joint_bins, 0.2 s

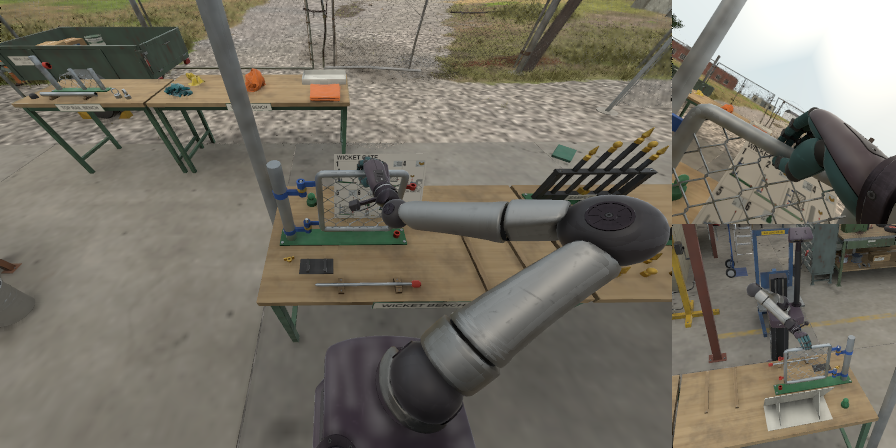R joints 56 51 72 119 -6 -44 -38, 635 69 1142, 74 25 -62, 63 7 77, 18, tips 15 29 124, 20 62 125, 5 61 125, -12 60 122, -27 60 109. Torso joints 731. Base. Head 0 50. Camera 21 153 1612, 64 0 -77, 0 -100 0

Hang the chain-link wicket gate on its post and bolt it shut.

126 131 126 128 126 126 127 6 128 128 128 128 128 128 128 128 128 128 128 128 128 128 128 128 128 128 128 128 128
